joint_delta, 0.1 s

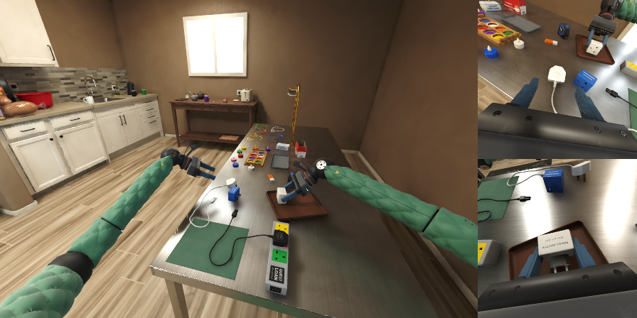R joints 71 35 -73 83 -66 66 -61, 874 -42 43, -11 74 -67, 99 14 0, 54. L joints 44 39 -23 85 -83 74 -52, 921 300 93, 29 -83 -48, -94 -33 -1, 72. Torso joints 559. Camera 154 19 551, 89 17 -43, 19 -98 0

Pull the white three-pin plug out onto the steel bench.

R493500499497497496493490 L502505503502506506502500
